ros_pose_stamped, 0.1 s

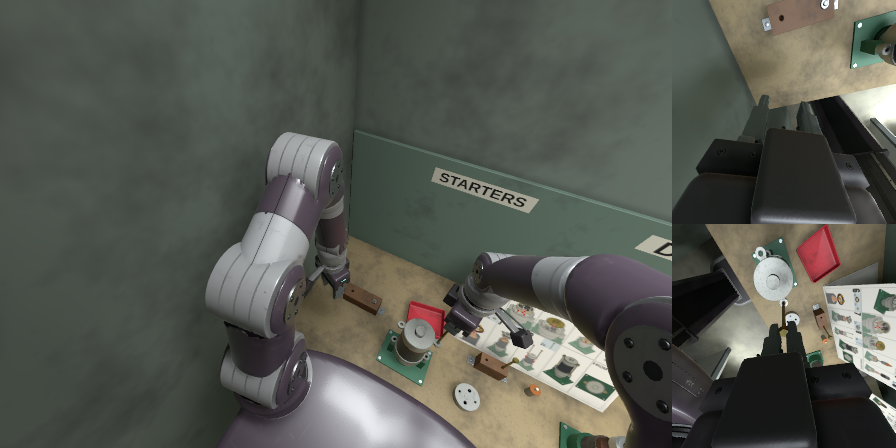R 335 -79 334, 2 0 -100, 97 -24 1, 12. L 336 230 222, -1 0 -100, -43 -90 0, 42. Base. Camera 10 38 935, 57 32 -75, 48 -88 0
right_pose: {position: {x: 0.3352, y: -0.0794, z: 0.3337}, orientation: {x: 0.788, y: 0.616, z: 0.008, w: 0.003}}
right_gripper: {position: 0.0120}
left_pose: {position: {x: 0.3362, y: 0.2303, z: 0.2223}, orientation: {x: 0.975, y: -0.220, z: -0.003, w: 0.001}}
left_gripper: {position: 0.0417}
base: {forward: 0.0000, left: 0.0000, turn_left: 0.000}

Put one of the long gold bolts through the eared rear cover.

right_pose: {position: {x: 0.3357, y: -0.0795, z: 0.3121}, orientation: {x: 0.788, y: 0.616, z: 0.009, w: 0.003}}
right_gripper: {position: 0.0003}
left_pose: {position: {x: 0.3364, y: 0.2305, z: 0.2221}, orientation: {x: 0.975, y: -0.220, z: -0.004, w: 0.001}}
base: {forward: 0.0001, left: 0.0000, turn_left: 0.000}
